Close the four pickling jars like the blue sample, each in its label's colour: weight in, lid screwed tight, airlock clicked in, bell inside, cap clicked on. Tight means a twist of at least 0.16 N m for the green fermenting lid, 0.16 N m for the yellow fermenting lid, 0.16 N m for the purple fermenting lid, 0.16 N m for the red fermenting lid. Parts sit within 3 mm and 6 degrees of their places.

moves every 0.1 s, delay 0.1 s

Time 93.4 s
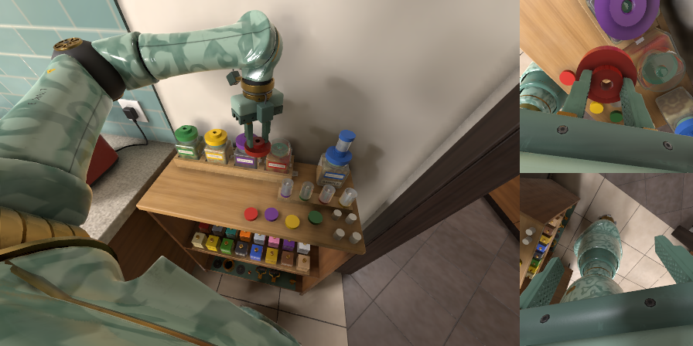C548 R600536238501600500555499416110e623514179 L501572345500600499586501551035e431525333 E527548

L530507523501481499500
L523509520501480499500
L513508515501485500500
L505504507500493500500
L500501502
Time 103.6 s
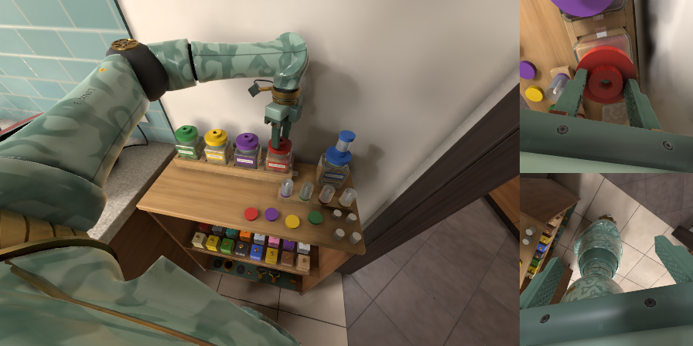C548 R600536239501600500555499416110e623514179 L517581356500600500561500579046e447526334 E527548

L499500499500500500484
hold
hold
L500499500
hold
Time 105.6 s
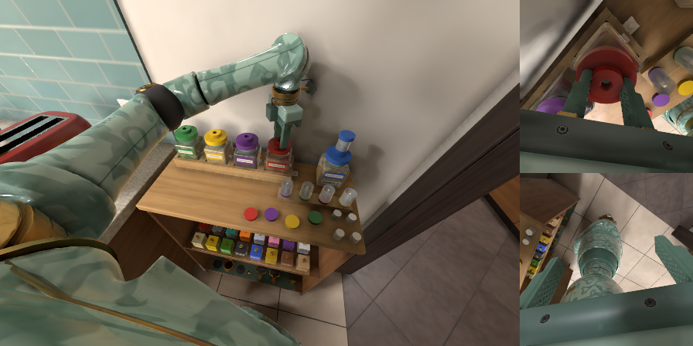C548 R600536238500600500555499416110e623514179 L516581355500600501513501401034e449545335 E527548

L499499500500542500500
L499499500500523500500
hold
hold
L500499500500502500508
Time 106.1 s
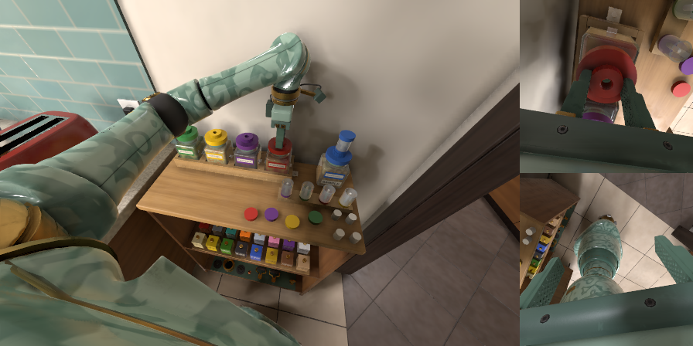C548 R600536239501600500555499416110e623514179 L516581356500600500477500403036e450547334 E527548

hold
L500499499500500500500
L500492499500494500500
L501484498500488500500
L508479493500485500500
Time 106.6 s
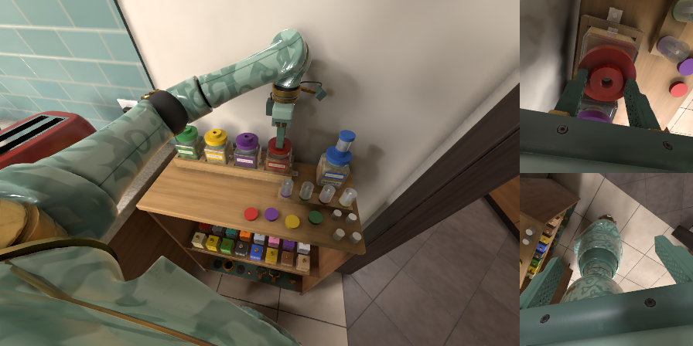C548 R600536238501600500555499416110e623514179 L516579355501600500481500402045e450546334 E527548

L518479486500485500500
L529484477500485500500e524484498
L537491471500484500500
L540499469500485500500
L540505469500485500500
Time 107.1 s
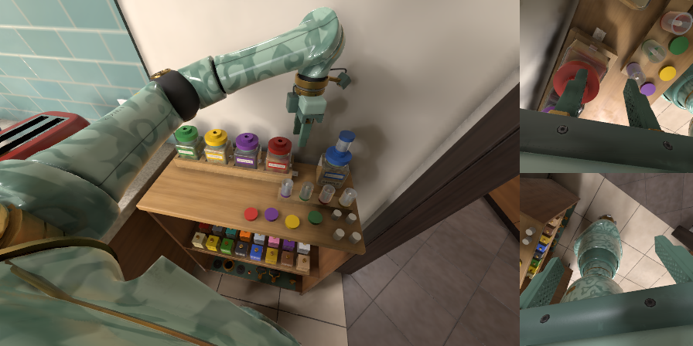C548 R600536239501600500555499416110e623514179 L532572343500600500512500401045e462535333 E527548

L539511469500485500500
L539514469500485499500
L538518470500484499500e532508488
L536521470500484499500e533511486
L533523473500485500500e532511484
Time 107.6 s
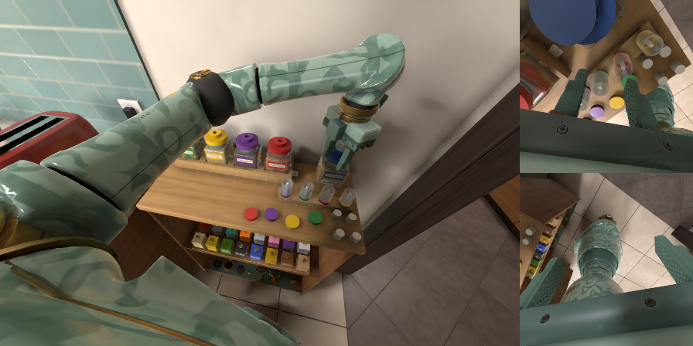C548 R600536238501600500555499416110e623514179 L552580327500600500540500408045e481537327 E527548

L529522477500485499500
L523522481500485499500
L516518487500486499500
L508511493500491499500
L502503498
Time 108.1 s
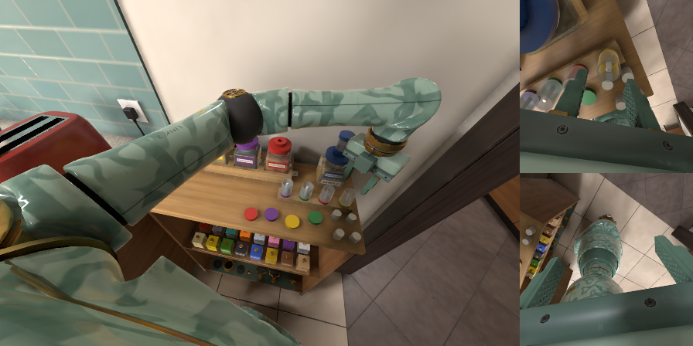C548 R600536239501600500555499416110e623514179 L563590318500600500561500421045e491541320 E527548

hold
hold
L500509500
L500519500
L499526499
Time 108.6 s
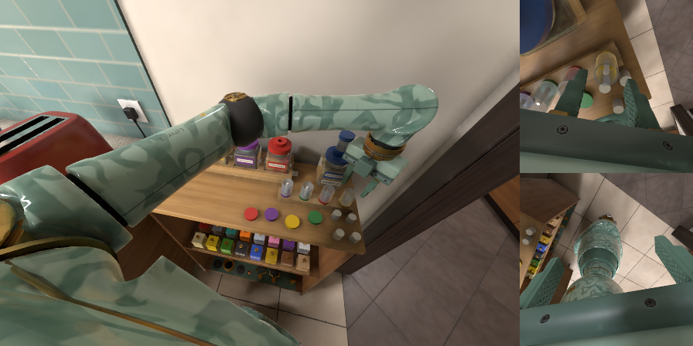C548 R600536239501600500555500416110e623514179 L563594319501600500561500421045e490543320 E527548

L499527499
L499518499
hold
L500500500
hold
L500499500500500500480
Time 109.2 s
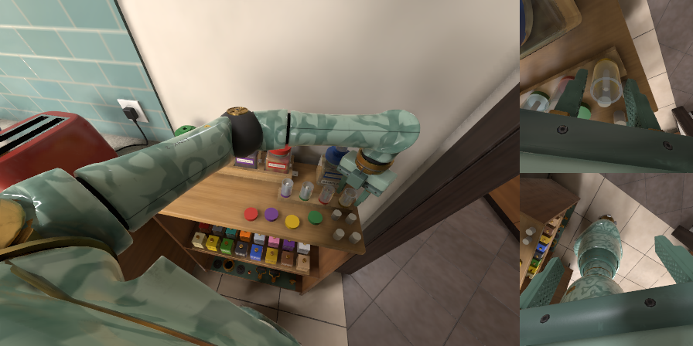C548 R600536239501600500555500416110e623514179 L563602319501600500561500421045e490548320 E527548

hold
hold
hold
L499498500
L499489500500498500500
L499478500500495500500
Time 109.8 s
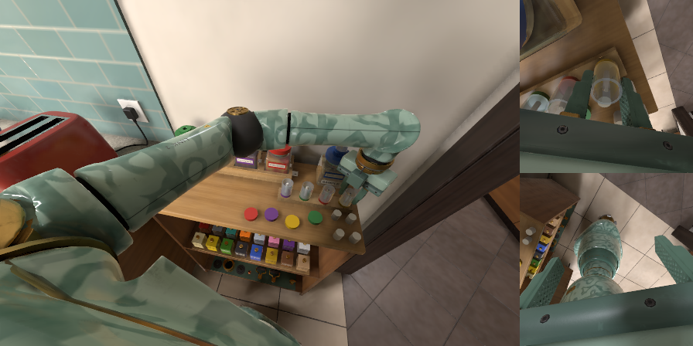C548 R600536239501600500555499416110e623514179 L563601319501600500561500421032e490547320 E527548

L494467502500494500500
L487460506500493500500
L476459511500493501500
L466462516499492501500
L459468519499492501500
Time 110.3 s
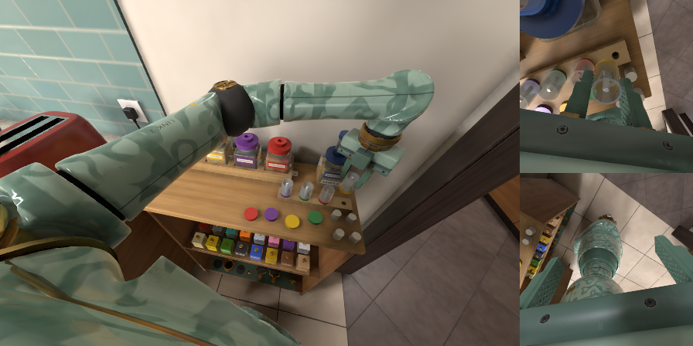C548 R600536239500600500555500416110e623514179 L556582322501600501570500429032e481534326 E527548

L455473521500492501500
L452478522500491501500e454488515
L451482522499491500500e454491512
L450485524499491500500e453492509
L450487524500490501500
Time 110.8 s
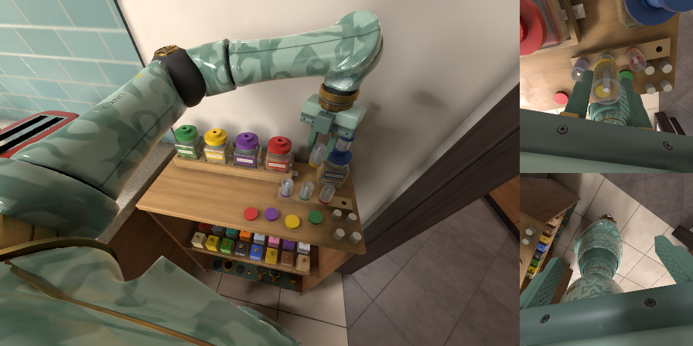C548 R600536238500600500555500416110e623514179 L532570333501600500581499441032e457526333 E527548

L449491524500490501500
L449492524500490501500
L449494524500491501500
L448495524500491501500
L448496524499491500500
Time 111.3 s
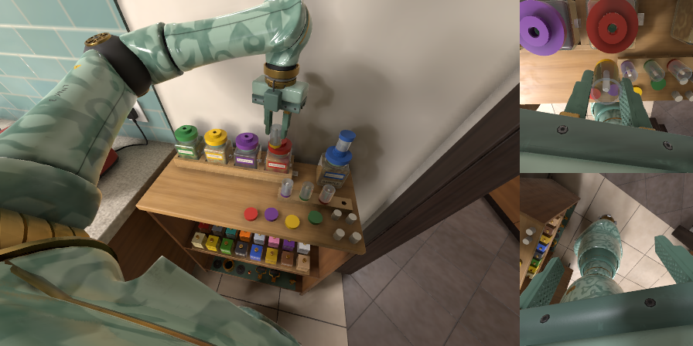C548 R600536238500600500555500416110e623514179 L506565347500600501590500456032e433524333 E527548

L449497524500491500500e462505492
L450499524500492501500e465509491
L450500524500492501500e468508490
L452501523500492501500e469505488
L456501520500493500500
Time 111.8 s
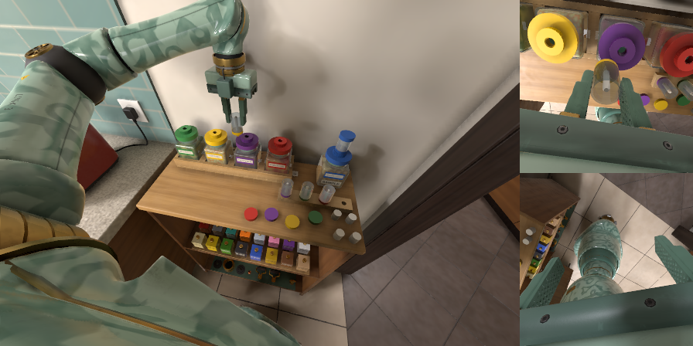C548 R600536239500600500555500416110e623514179 L479565360501600500596499471032e414527328 E527548

L464502517500494500500
L473502513500495501500
L485501507501497501500
hold
hold
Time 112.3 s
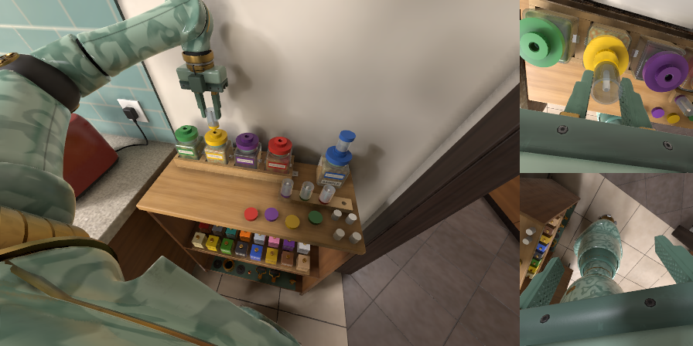C548 R600536239501600500555499416110e623514179 L465566367500600500598500479032e408528325 E527548

hold
hold
hold
L500503500
L500506500
L500509500
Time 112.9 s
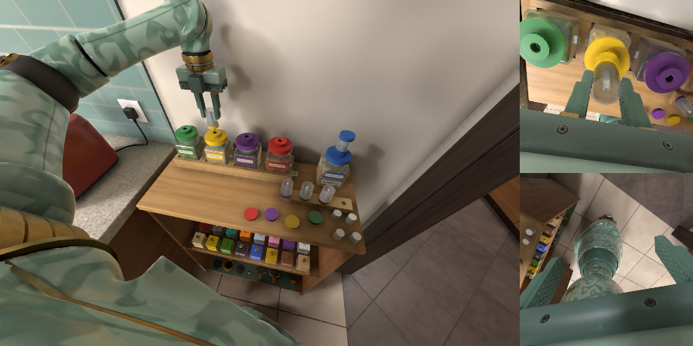C548 R600536239501600500555499416110e623514179 L465567367500600501598500479032e408529325 E527548

L500510500
L500511499
L500512499
L499513500
L499514500
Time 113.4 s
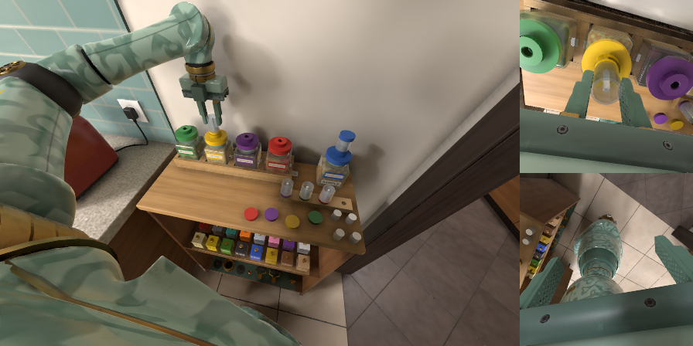C548 R600536239501600500555500416110e623514179 L465571367500600501598500479032e407531326 E527548

L499515500
hold
hold
L499507500
L499499500
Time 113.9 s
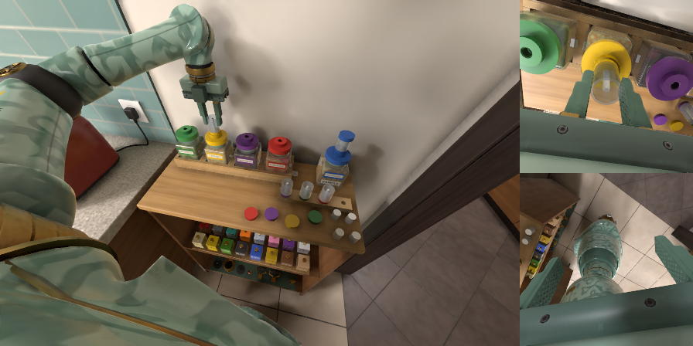C547 R600536239500600500555500416110e623514179 L465571368500600502598500479032e407531326 E527548

L500497500
hold
hold
hold
L500497500499500500512
hold
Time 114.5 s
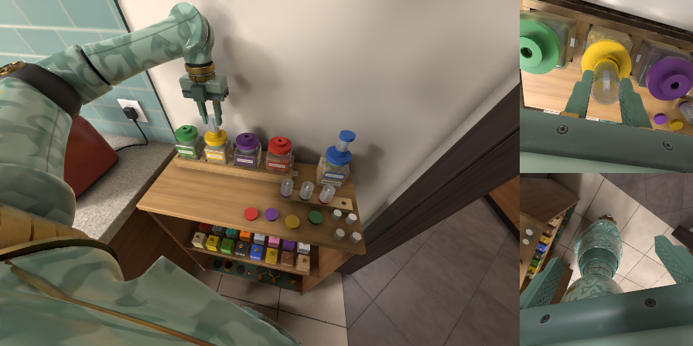C548 R600536239501600500555499416110e623514179 L465571367500600501598500479034e407531325 E527548

hold
L499500499
L499498499
L499485500
L503473499
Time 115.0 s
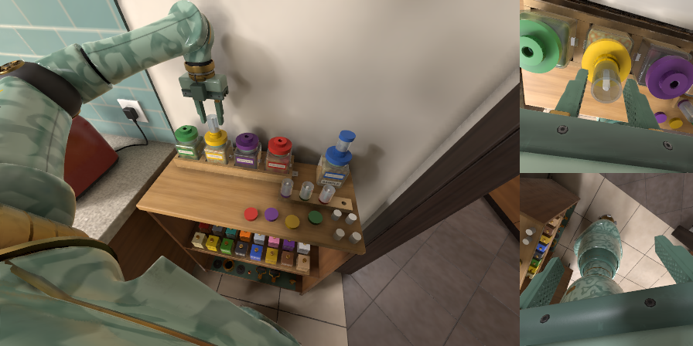C548 R600536239501600500555499416110e623514179 L465570367500600500598500479044e408530325 E527548

L516471490
L531477481
L540488476
L543498475
L543505474
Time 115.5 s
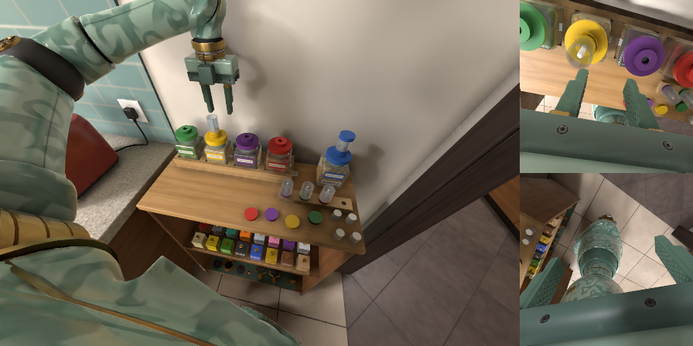C548 R600536239501600500555499416110e623514179 L478559359500600500598500479044e417522328 E527548

L543509474
L543513474e530503510
L542516475e530505509
L541518475e532505508
L540519476e533508507
